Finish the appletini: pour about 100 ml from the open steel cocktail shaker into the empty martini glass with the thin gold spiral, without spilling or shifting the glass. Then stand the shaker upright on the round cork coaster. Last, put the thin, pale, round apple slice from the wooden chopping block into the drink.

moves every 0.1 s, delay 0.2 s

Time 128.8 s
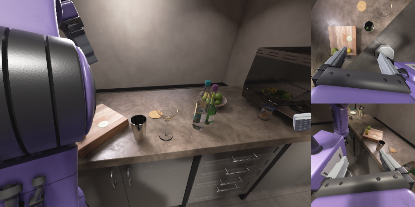C532 R544533270422546541529469591094e620557188 L446519348512595528565513425094e473511270

hold
L501502502500501499500
L502505506500502498500e503501505
L504513513501505496500e506502512
L507522521501508493500e505503516
L509532526501511490500e502503517
L510541528502514488500e499502517
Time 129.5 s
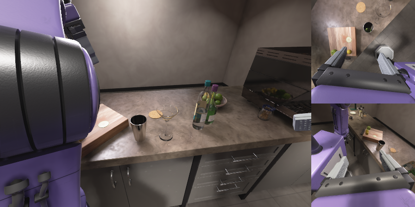C532 R544533270422546541529469591094e620558188 L446521349515595528564512424094e473512271

L510548526502515487500e498502517
L509552523502515486500e497502517
L509554520502515486500e495502519
L508555518502516486500e492502522
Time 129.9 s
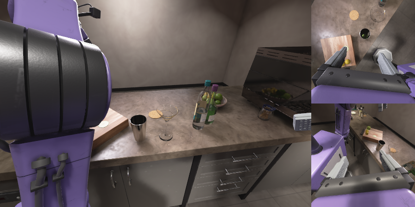C532 R544533270422546541529469591094e620557188 L450534358531591526552506415094e474512277

L508555517502516486500e490503525
L508555517502516486500e486505529
L508555517502515486500e483507532
L508555517503515486500e480510536
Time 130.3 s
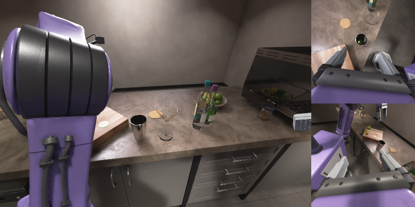C532 R544533270422546541529469591094e620558188 L453553365550584520536500407094e471513285

L508555517503516486500e478513539
L507554516502516486500e475516541
L506551515502515487500e475519541
L505547514502513488500e476521538
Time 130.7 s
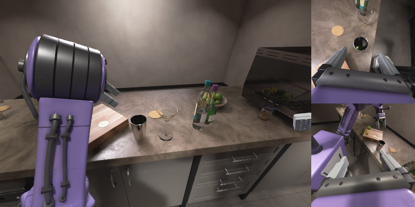C532 R544533270422546541529469591094e620557188 L455572371567574511518499402094e465516297

L504538511502510490500
L504527508501507493500
L503515504501504496500
hold
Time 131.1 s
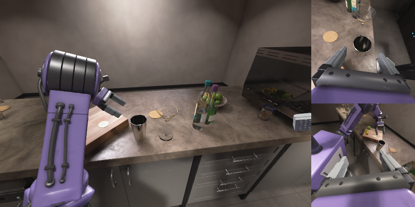C532 R544533270422546541530469591094e620558188 L457588376578563500501499400094e456523310

hold
hold
hold
hold
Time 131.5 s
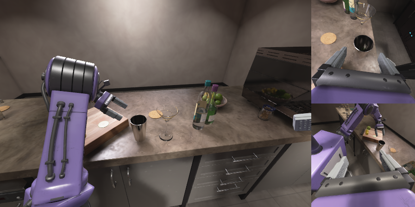C532 R544533270422546541529469591094e620558188 L458592377580560498497500400094e454525313

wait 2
L500504499500500499500
L501511499500500498500
L502523499500500496500
L503534500499500495500e497516517
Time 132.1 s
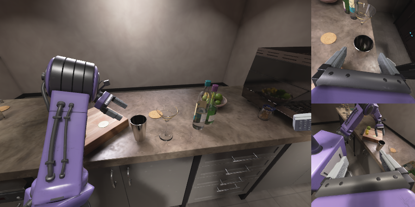C532 R544533270422546541529469591094e620558188 L458593377580560498497500400094e454525313

L505544499499500493500e496522522
L507550499499500492500e494526525
L511551499500500492500e495527523
L516547498500500493500e499525521
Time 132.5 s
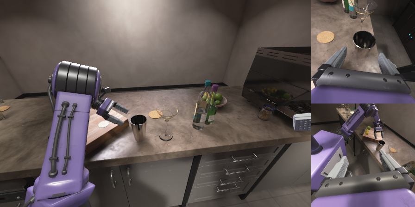C532 R544533270422546541529469591094e620557188 L459603377583555497497500400094e453530318

L524540498e508521516
L530533498500500498500e514515511
L534525498e519511507
L533520498
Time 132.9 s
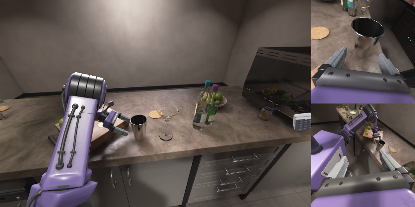C532 R544533270422546541529469591094e620557188 L464619376588548497497500400094e452539325

L528514498
L522510499
L515506499
L509503499
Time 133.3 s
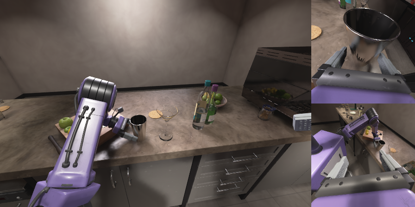C532 R544533270422546541529469591094e620557188 L475627376588547497496500400094e458542327

L505501500
hold
hold
L500500500500500500460
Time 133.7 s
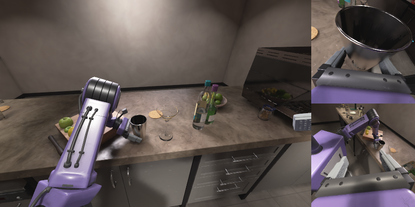C532 R544533270422546541529469591094e620557188 L480629376588547497496500400094e460542327

L499500500500500500460
L500500499500500500460
L500500499500500500490
L500500499500500500490
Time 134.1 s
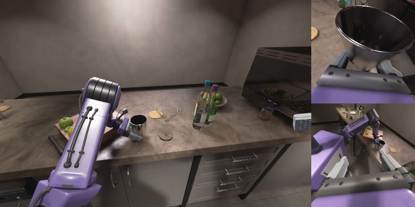C532 R544533270422546541529469591094e620558188 L480629376588547497496500400074e460542327

L500500500500500500490
hold
hold
hold
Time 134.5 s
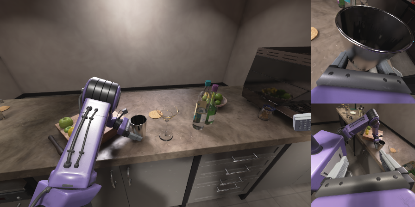C532 R544533270422546541529469591094e620558188 L480629376588547497496500400074e460542327

hold
L500496500
L500492501
L500485504500499500500e501493495
L501479509500498500500e501492494
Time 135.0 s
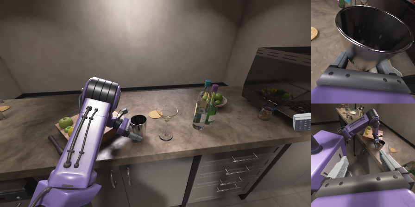C532 R544533270422546541529469591094e620557188 L480628376588547497497500400074e460542327

L502476522500496500500e498495497
L503476535500494499500e495500501
L504480549500492499500e494508506
L507484557500490500500
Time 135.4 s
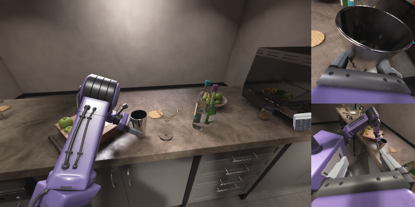C532 R544533270422546541529469591094e620557188 L480622381588548499499500400074e460540325

L515486558501489500500
L525487552501488500500
L538486542501488500500e520508502
L547486533501488500500e529504498
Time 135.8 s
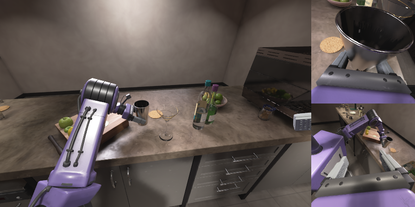C532 R544533270422546541529470591094e620557188 L484616399588547509510499401074e459543327

L551487525501489500500e532501495
L549489520500490500500e529500493
L538492514500492500500
L526494509
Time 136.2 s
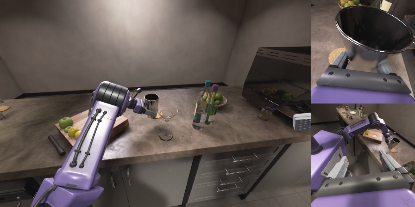C532 R544533270422546541529469591094e620557188 L498612411586547520523500403074e466546328

L513496504501497499500
hold
L501499500
L500499500500500500500
